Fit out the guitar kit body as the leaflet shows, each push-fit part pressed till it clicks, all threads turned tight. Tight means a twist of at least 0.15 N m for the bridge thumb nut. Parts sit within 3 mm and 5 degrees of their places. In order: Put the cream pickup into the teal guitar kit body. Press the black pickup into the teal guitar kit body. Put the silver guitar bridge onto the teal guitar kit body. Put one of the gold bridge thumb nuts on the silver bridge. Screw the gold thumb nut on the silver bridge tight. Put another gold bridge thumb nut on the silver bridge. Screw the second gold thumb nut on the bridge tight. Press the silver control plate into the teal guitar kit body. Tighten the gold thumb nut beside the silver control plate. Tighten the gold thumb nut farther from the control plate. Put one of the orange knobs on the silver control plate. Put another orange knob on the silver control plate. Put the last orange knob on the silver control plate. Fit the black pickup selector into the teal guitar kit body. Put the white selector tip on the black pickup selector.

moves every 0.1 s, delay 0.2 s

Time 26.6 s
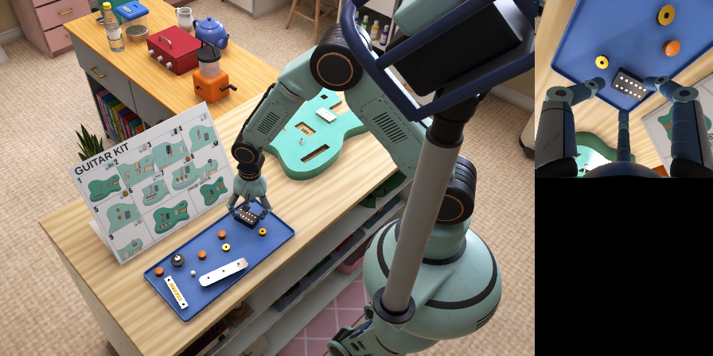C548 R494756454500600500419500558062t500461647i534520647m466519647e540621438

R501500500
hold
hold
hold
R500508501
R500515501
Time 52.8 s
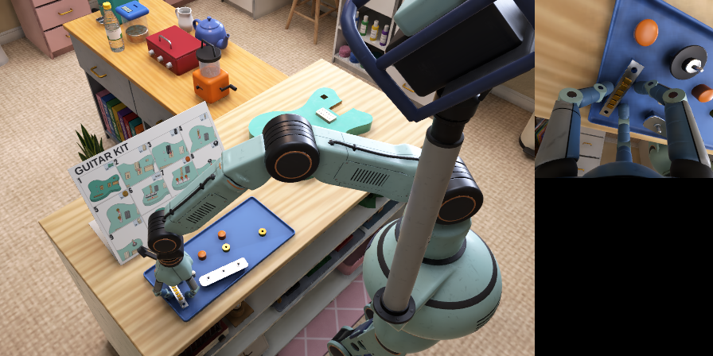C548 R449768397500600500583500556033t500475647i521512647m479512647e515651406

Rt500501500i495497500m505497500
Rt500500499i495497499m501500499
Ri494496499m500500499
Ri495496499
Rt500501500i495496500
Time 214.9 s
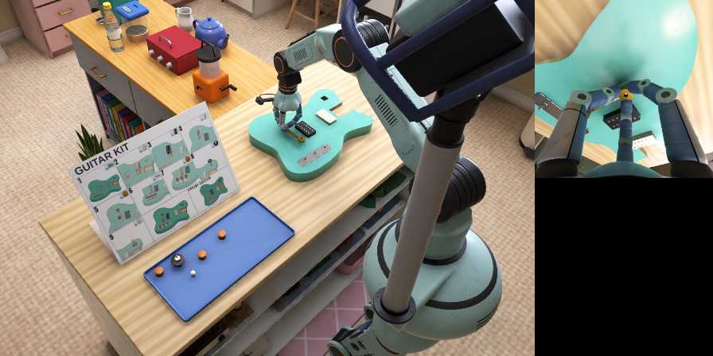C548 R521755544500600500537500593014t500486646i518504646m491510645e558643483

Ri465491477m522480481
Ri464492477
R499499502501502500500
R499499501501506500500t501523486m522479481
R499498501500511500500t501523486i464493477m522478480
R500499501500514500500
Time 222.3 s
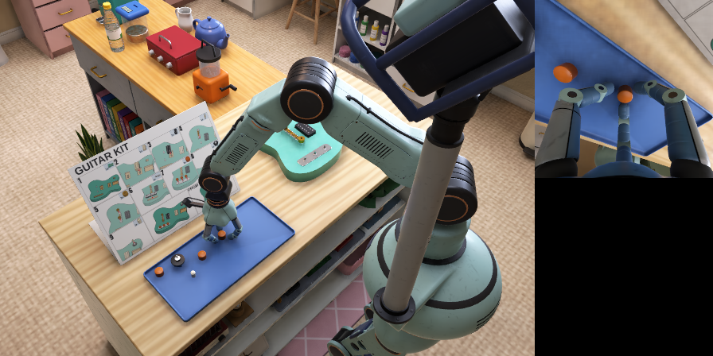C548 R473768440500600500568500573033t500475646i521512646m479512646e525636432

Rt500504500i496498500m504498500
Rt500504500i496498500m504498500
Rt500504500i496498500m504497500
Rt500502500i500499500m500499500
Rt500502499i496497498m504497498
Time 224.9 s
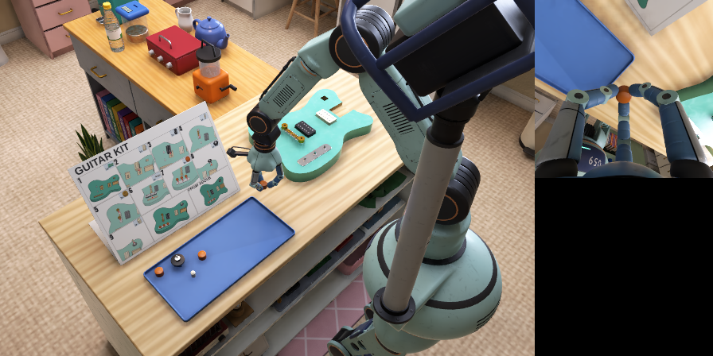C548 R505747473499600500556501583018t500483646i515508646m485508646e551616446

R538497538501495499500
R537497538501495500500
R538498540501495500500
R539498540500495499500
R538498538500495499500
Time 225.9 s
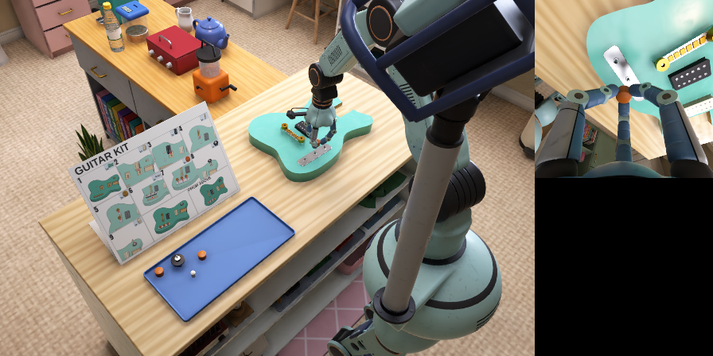C548 R547745516500600500538501593018t500483646i515508646m485508646e572616466

R503514504
R501508500
R500504499
hold
hold
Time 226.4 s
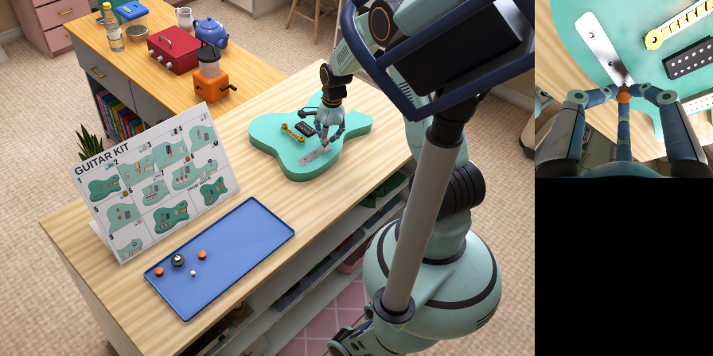C548 R553751522500600500535500594018t500483646i515508646m485508646e574621473

hold
R500503501
R499505502
R499505502
hold
R500501499
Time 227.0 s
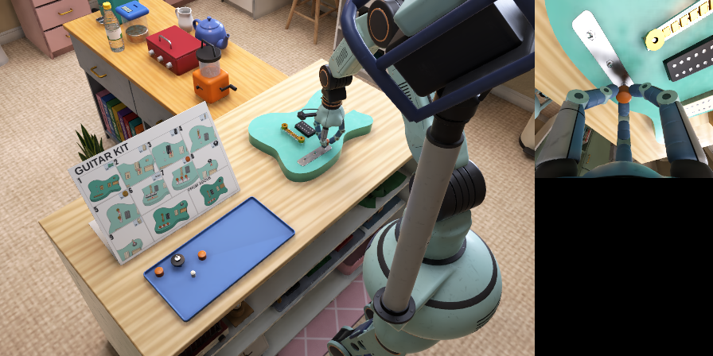C548 R553753523500600500535500593018t500483646i515508646m485508646e573622474

R500501499
hold
hold
hold
R501501500499500499500
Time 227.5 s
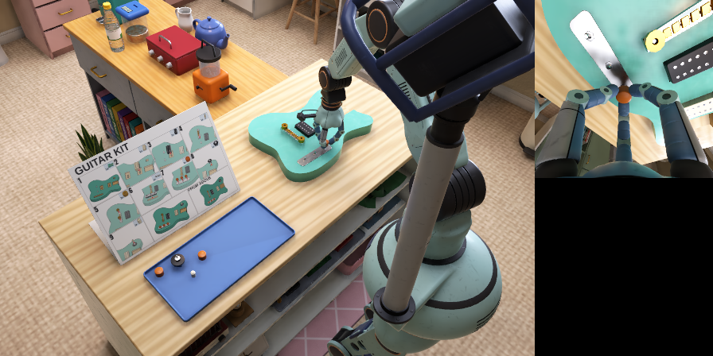C548 R553754523500600500535500593018t500483646i515508646m485508646e573622474

R501503500
R500504500
R500503500
R500503500
R500504499
hold
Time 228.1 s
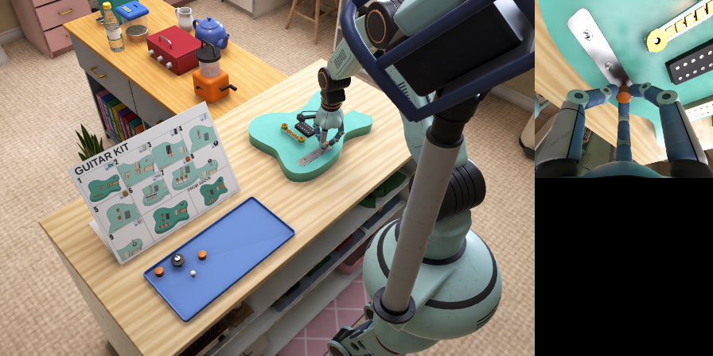C548 R553755523501600499535501594018t500483646i515508646m485508646e573623475

R500501500
hold
hold
R500502500t500512494i486492493m515492491
R500505500t500520489i476486485m525486483
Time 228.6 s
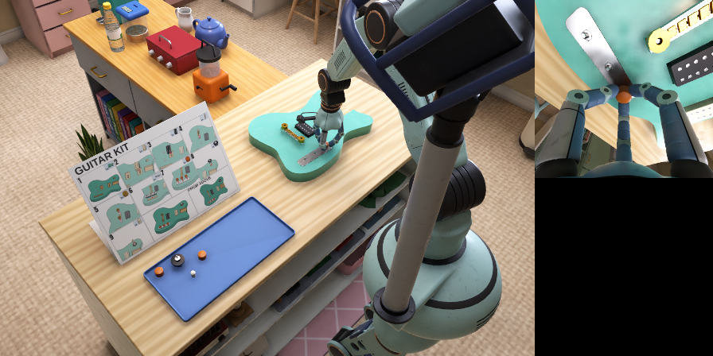C548 R553756523501600499536501593018t500483646i515508646m485508646e572624476

R500507500t500524485i471483479m530483477
R500508500i471484478
R500509500m528484479
R500511500t500522487
R500510500i471483478
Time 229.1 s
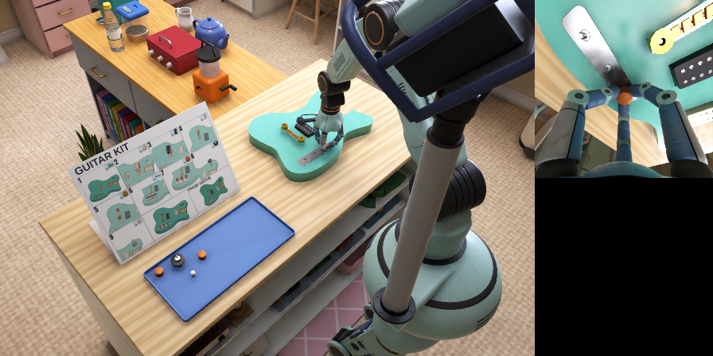C548 R553758523500600499536500593015t500485644i514508645m487507644e572625477

hold
R500505500
R500502500
R500502500
hold
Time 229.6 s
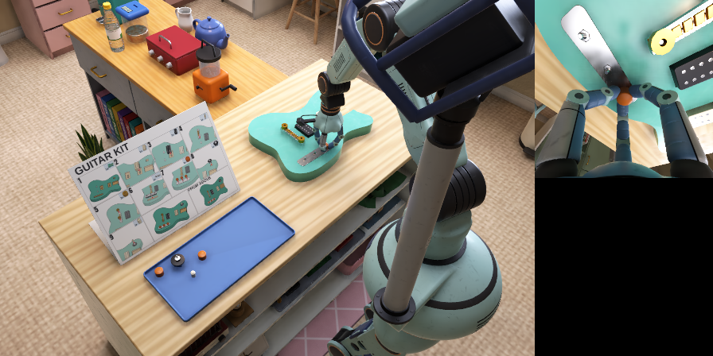C548 R553758523500600499535500594014t500485644i514508645m486506644e572625477

hold
R500499500
R500497500
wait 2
Rt500517491i477486485m523489485
R501499500t500506497i492495496m508496496
Rt500499500i501500500m499500500
R500498500t500497500i502502500m497502500
R500497500t500496500i503502500m497502500
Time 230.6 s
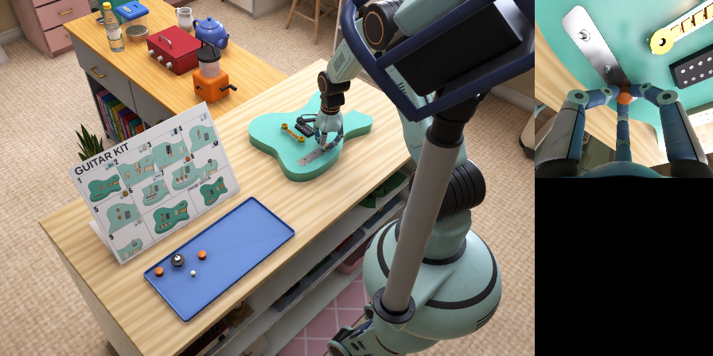C548 R553758523500600499535501594016t500484645i515509645m485506645e572625477

R500495500
R500486500
R498476497t500499500i502501500m498502500
R488472487t500498501m497503501
R477475476t500497501i503501501
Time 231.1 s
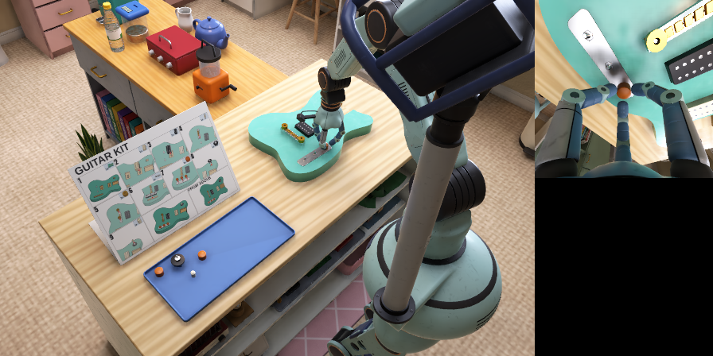C548 R553753523500600499536501593024t500480645i518511646m482508645e573623475

R469486468t500497501m498502501
R466497463m499502501
R464502462499499500500
R464502462t500499500
R465502462
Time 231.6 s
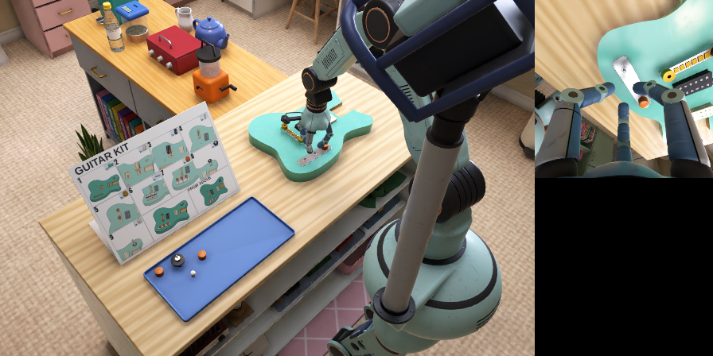C548 R539745507501600500535500594031t500477646i521512647m479512646e569615463

R465502462500500501500
R464503462
R464502462
R464502462
R465502462
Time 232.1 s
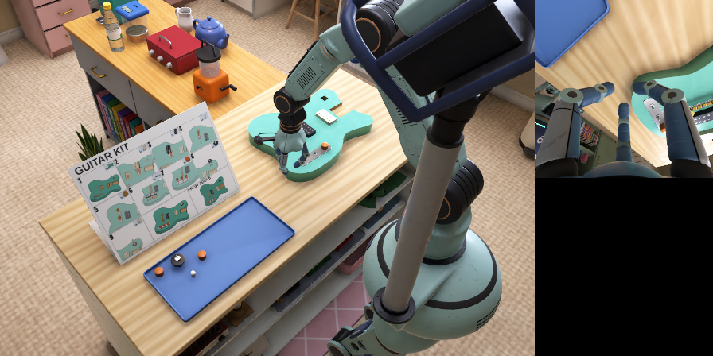C548 R519746486501600500535500594032t500476646i521512647m479512647e559614453

R465503462
R464502462499499501500
R464502462
R465502462
R464502462
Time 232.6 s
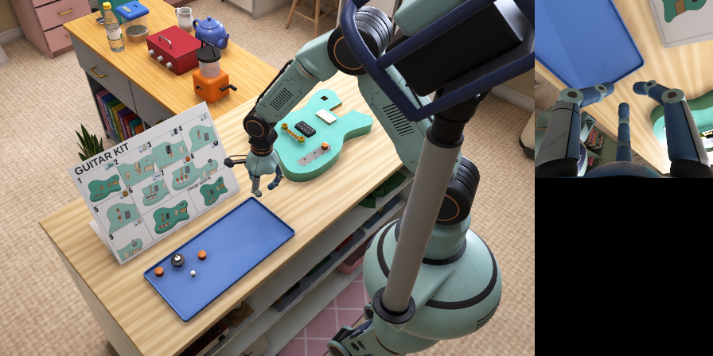C548 R500747465501600500534500594032t500476646i521512647m479512647e548616443

R464503462
R464503462
R464503462
R464502462500499501500
R464503462
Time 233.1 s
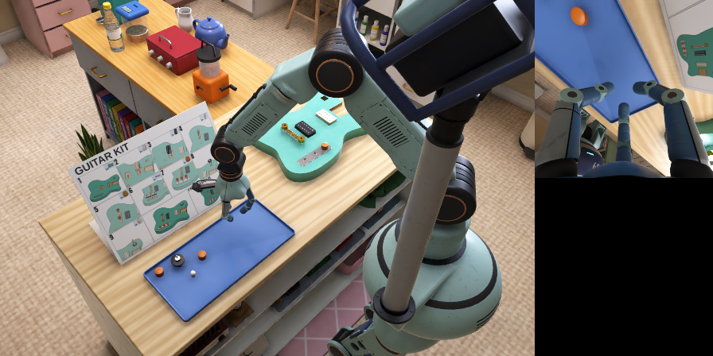C548 R480749444501600500534500594032t500476646i521512647m479512647e538621433

R465506462
R467509465
R478514477
R490517490
R498513497
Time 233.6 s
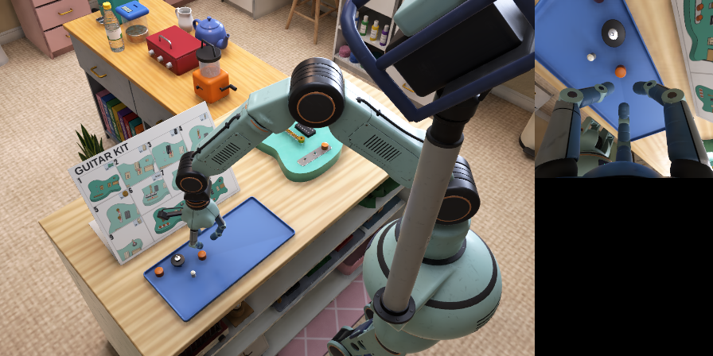C548 R462752424501600500533500594032t500476646i521512647m479512647e527630422

R500506499
R500503500
hold
hold
hold
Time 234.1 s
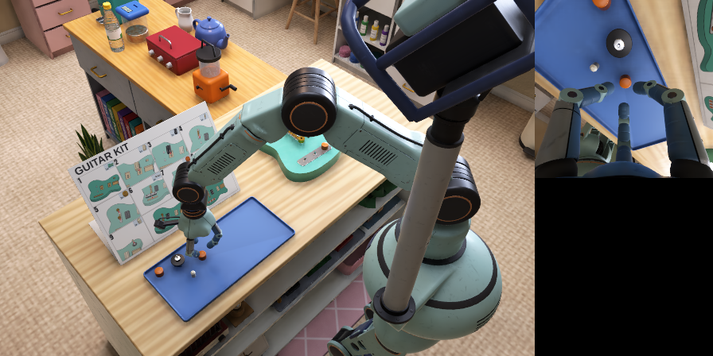C548 R461757423500600500533500594032t500476646i521512647m479512647e524635421

hold
R500510501
R501519501
R501523501
R500521501
R500515500
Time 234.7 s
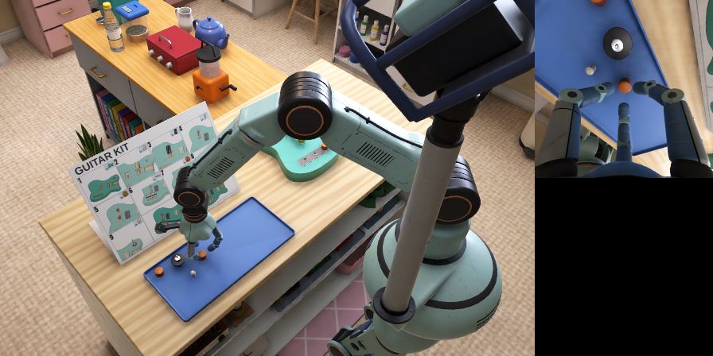C548 R461762423500600500533500594032t500476646i521512647m479512647e523637421

R500509500
hold
hold
hold
Rt500504501i496498500m505497500
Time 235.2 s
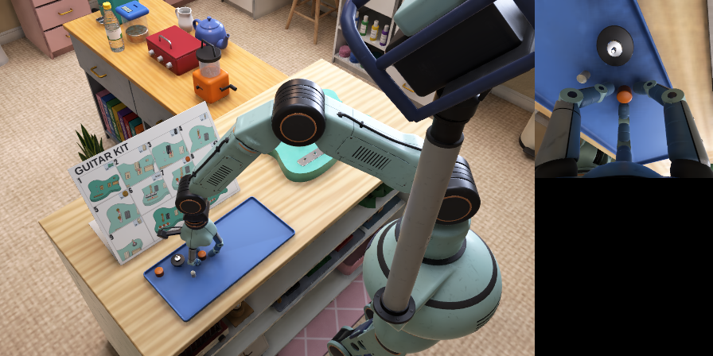C548 R461768424500600500533500594032t500476646i521512647m479512647e520642422

hold
Rt500504500i496498500m505497500
Rt500506500i496498500m505497500
Rt500506500i496498500m505497500
Rt500505500i495497500m505497500
Rt500502498i496498498m504497497
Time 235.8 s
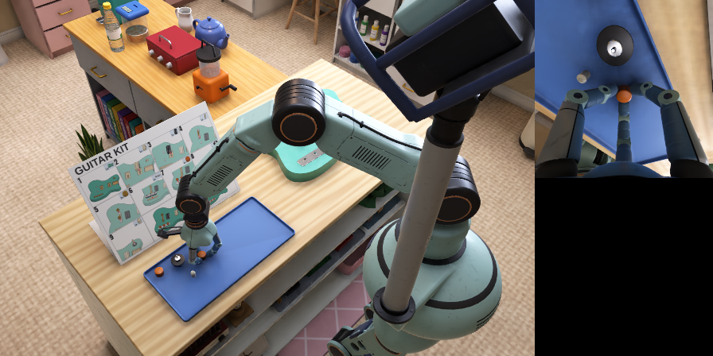C548 R461768424500600500533500594020t500482647i516510647m485509647e520642422

Rt500505496i492495495m508495494
Rt500507496i491495494m509495494
Ri492495496
Rm508496497
hold
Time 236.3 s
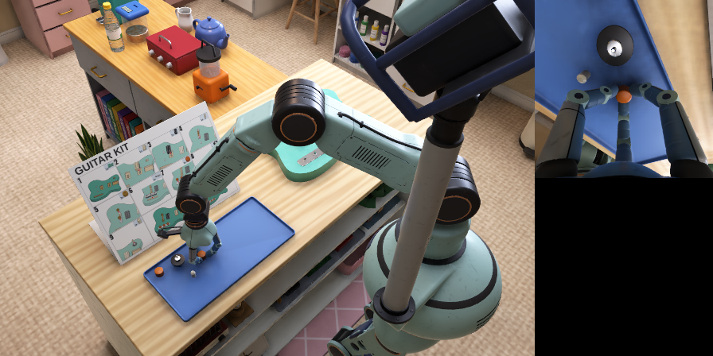C548 R461768424500600500533500594017t500483646i515509646m486508646e520642422

hold
R500496500
R500491500
R500481500
R501471501
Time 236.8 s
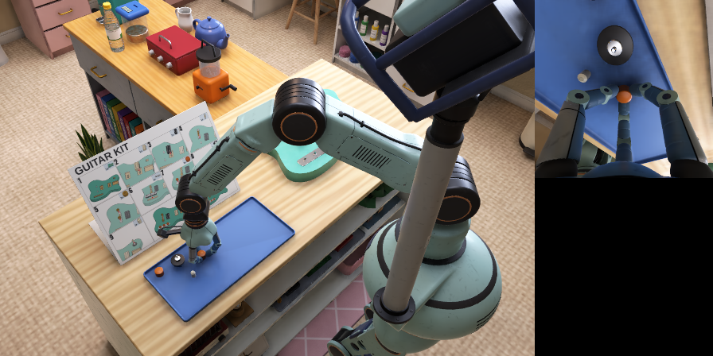C548 R461767424500600500533500594017t500483646i515509646m486508647e520641422

R507464508
R515463517
R526474528
R533488536500501499500
R536496539
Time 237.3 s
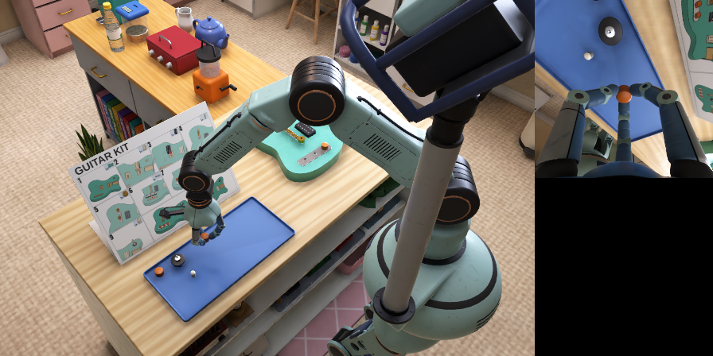C548 R465750429499600500533500594017t500483646i515509646m486508647e528630423

R537498540
R537498540
R537497540
R536497539
R536498540
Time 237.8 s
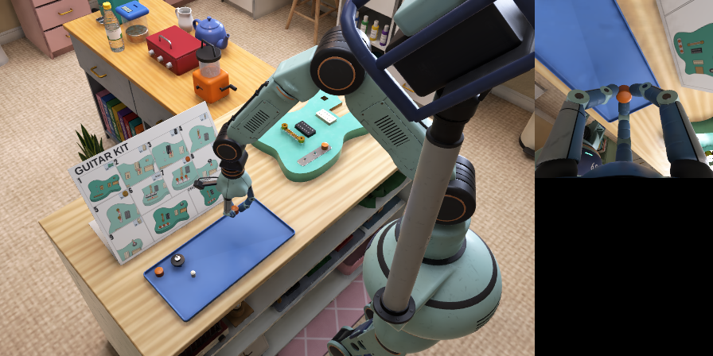C548 R485748450500600499534501594017t500483646i515509646m486508647e539621434

R536498540
R537498540501501500500
R536497540
R536498539
R536498539
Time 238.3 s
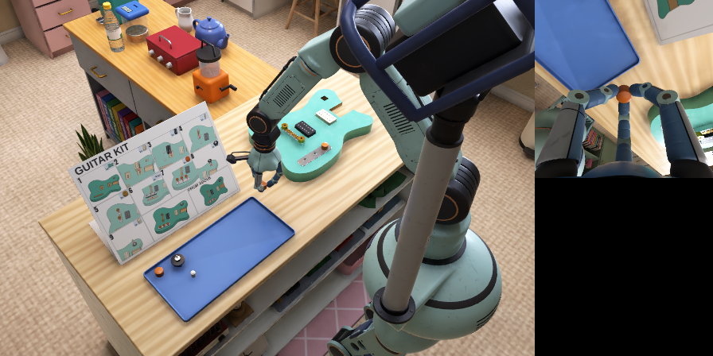C548 R505747472499600500535501594017t500483646i515509646m486508647e550616445

R536498539
R536498539
R537498540
R536497540
R536498540
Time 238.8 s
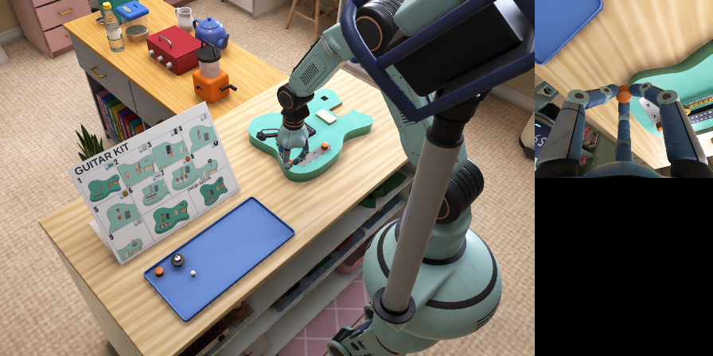C548 R524746494499600500535501594017t500483646i515509646m486508647e560614455

R536501538500501499500t500506498m508494496
R534505537
R523512525501500499500
R511518512
R503514504
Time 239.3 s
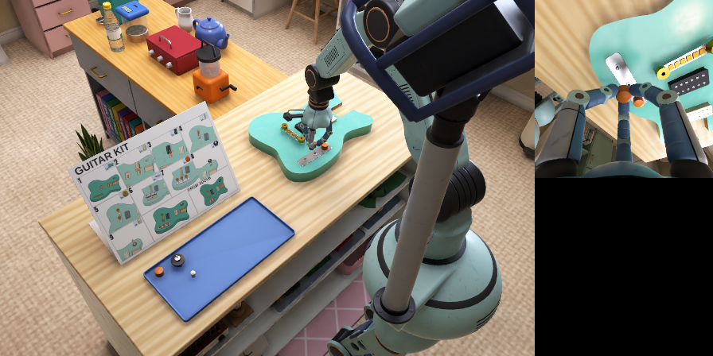C548 R543746514499600499535501593017t500483647i515509646m486508647e570616465

R500508501
R500504499
R500502499
hold
hold
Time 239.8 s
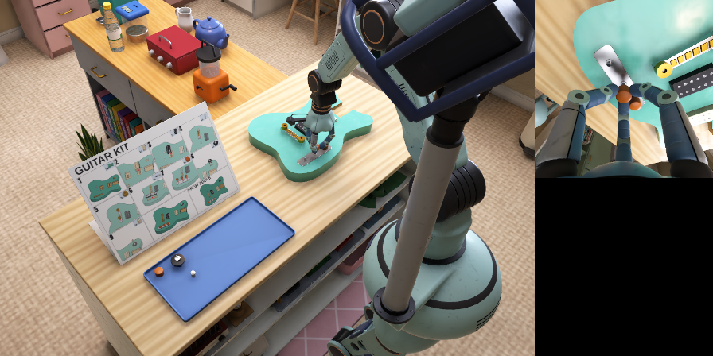C548 R545752516500600500535500594017t500483647i515509646m486508647e569620470

R500502500
R501505499
hold
R500502500
hold
R500501500
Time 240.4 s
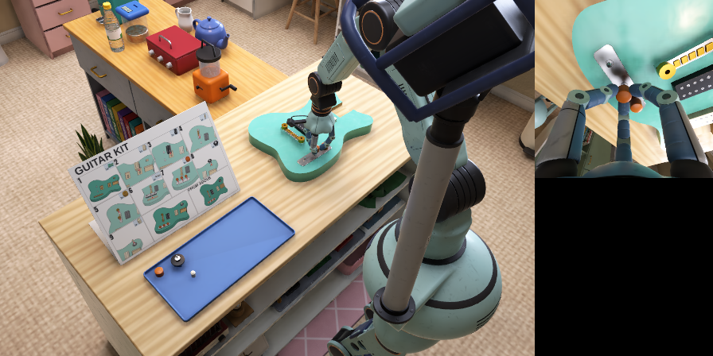C548 R545753516500600500535500594017t500483647i515509646m486508647e569621471

hold
hold
Ri493495496m508496496
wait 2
R500501500
R499502501
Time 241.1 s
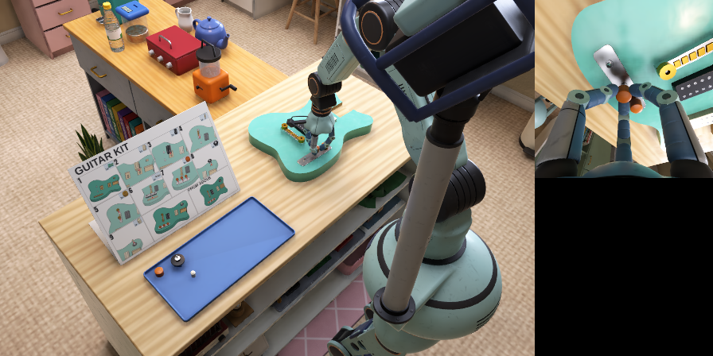C548 R545754516500600500535500594017t500483647i515508646m486508647e569621471

R499503501
R500504500
R500504500
R500504500
hold
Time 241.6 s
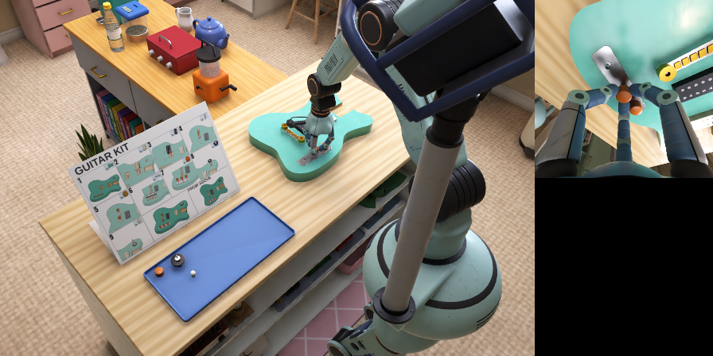C548 R545755516500600500535500594017t500483647i515508646m486508647e568622471

hold
hold
R500503500t500513494i485491492m515491491
R500505500t500521488i475485483m525485482
R500507500t500525484i470483477m530482476
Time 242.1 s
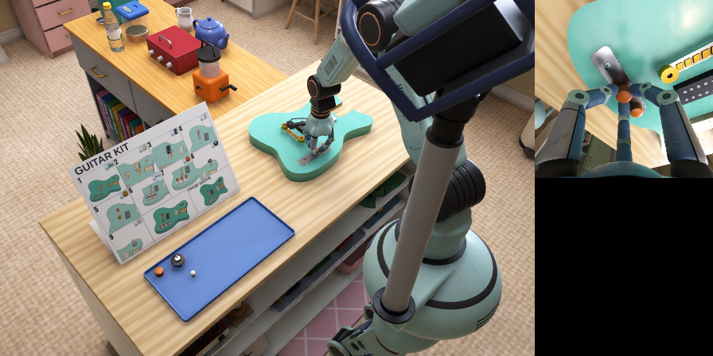C548 R545756516500600500535500594017t500483647i515508646m486508646e568622472

R500508500
R500509500
R500511500t500524486i472482479m528482478
R500510500i471483478m529482477
hold
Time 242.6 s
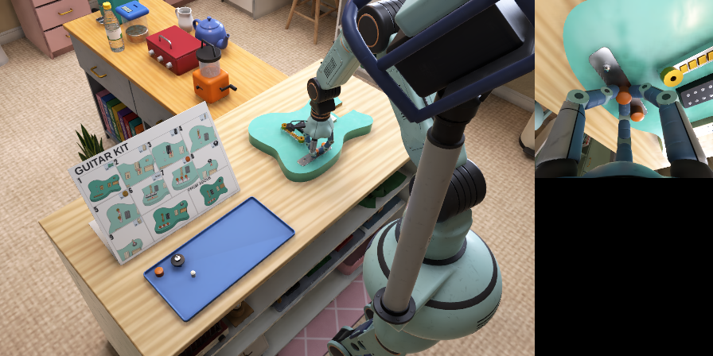C548 R545758516500600500535500594014t500484645i513508645m488508645e567624473

R500505500
R500502500
R500502500
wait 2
R500500500
R500498500
R500498500
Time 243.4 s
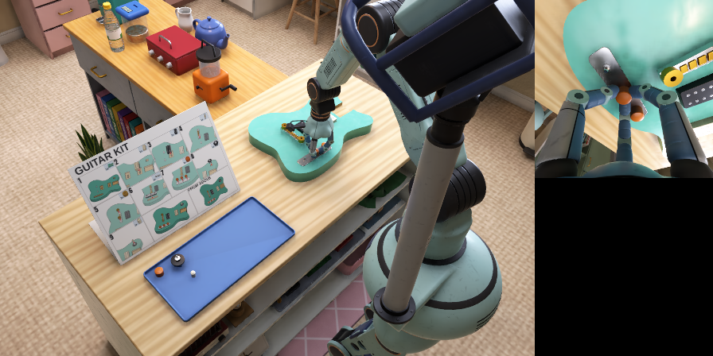C548 R545758516500600500535500594014t500484645i513509645m488508645e567624473

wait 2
R500499500t500513494i484490491m516490491
Rt500500499i499500500m501500500
Rt500498500i502501500m498501500
R500499500t500496500i503502500m497502500
R500498500t500495500i504502499m494503499
R500495500t500494500i505503500m493503500
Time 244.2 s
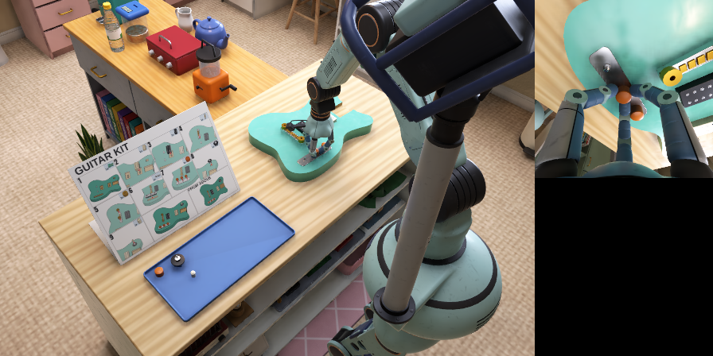C548 R545758516500600500535500594020t500481646i515510646m486510646e568624473

R500485499t500497501i504502501
R497475497i503501501m497501501
R486472487500496500500
R474476476500493500500
R465487467499491500500t500499500
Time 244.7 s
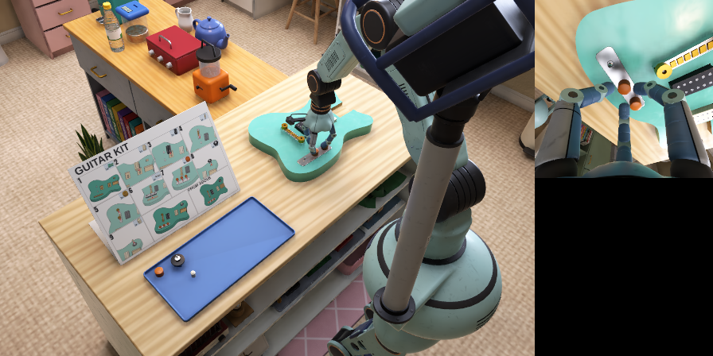C548 R544750515500600500535500594032t500476647i520512646m479513646e569620469

R462497464499489500500
R461502463500489500500
R460502463500489500500
R460502463499489500500
R460502463499489500500
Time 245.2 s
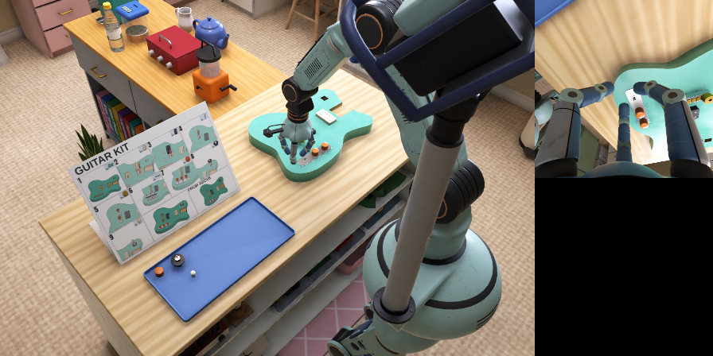C548 R524745496500600501516499599033t500475647i521512646m479513647e562615458

R460502462499489501500
R461502463499489501500
R461502463500489501500
R461502463500489501500
R460502464499489500500
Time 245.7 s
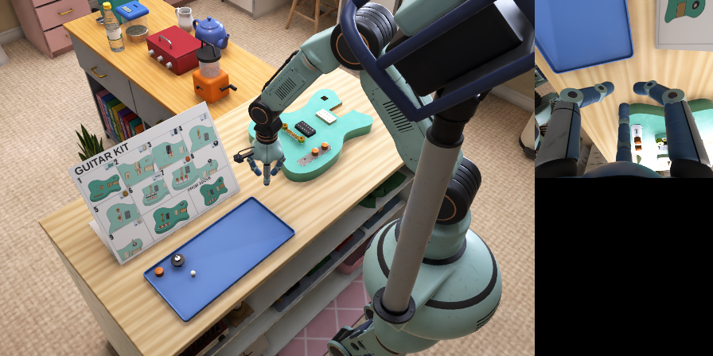C548 R503746476501600500495500600033t500475647i521512646m479513647e551617448

R460503463499489500500
R460502463500489501500
R460502463500489501500
R461502463499490501500
R460502463499490500500
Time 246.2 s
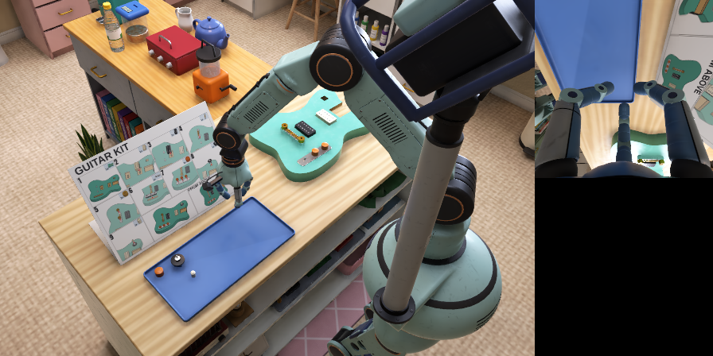C548 R481747456500600501475499597033t500475647i521512646m479513647e539622438

R460502463500489500500
R461503464500489501500
R461502463499489501500
R460502463499489501500
R460502463500489501500
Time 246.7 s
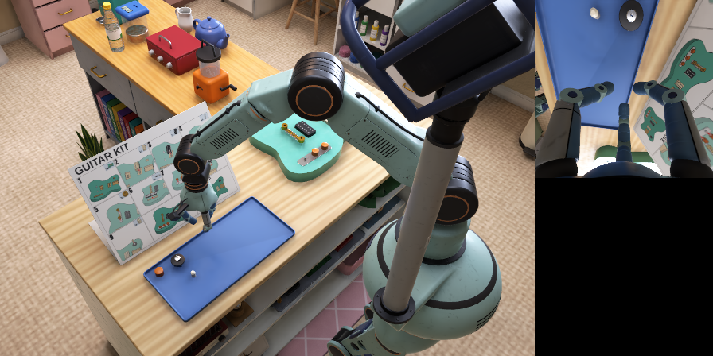C548 R460748435501600500456500590033t500475647i521512646m479513647e528631428

R461503464500489501500
R461506464500489500500
R464509467500490500500
R475514477499494501500
R488517489499497501500
